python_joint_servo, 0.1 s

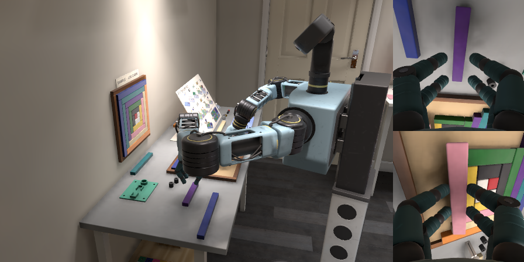R joints 82 38 -94 127 59 -81 75, 408 -55 53, 34 10 -93, 89 27 36, 20, tips 19 -18 131, 19 18 131, -19 18 131, -19 -18 131. L joints 93 64 -99 121 89 -84 -103, 406 233 70, -1 -1 -100, 94 35 -1, 28, tips 18 22 131, 19 -22 131, -19 -22 131, -19 22 131. Torso joints 630. Base. Camera -154 1069 675, 50 -78 -38, -85 -53 -1
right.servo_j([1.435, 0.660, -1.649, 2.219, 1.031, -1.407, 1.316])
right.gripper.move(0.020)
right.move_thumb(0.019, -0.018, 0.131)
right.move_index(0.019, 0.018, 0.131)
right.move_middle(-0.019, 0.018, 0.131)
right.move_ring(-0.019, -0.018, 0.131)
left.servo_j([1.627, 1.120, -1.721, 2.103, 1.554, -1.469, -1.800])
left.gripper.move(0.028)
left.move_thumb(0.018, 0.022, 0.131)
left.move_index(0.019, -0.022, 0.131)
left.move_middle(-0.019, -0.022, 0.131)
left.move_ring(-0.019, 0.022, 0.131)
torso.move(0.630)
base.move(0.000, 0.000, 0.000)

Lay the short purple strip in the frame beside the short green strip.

right.servo_j([1.435, 0.659, -1.649, 2.218, 1.031, -1.408, 1.316])
right.gripper.move(0.005)
right.move_thumb(0.019, -0.015, 0.130)
right.move_index(0.019, 0.011, 0.130)
right.move_middle(-0.019, 0.013, 0.129)
right.move_ring(-0.019, -0.011, 0.129)
left.servo_j([1.583, 1.142, -1.751, 2.113, 1.482, -1.425, -1.868])
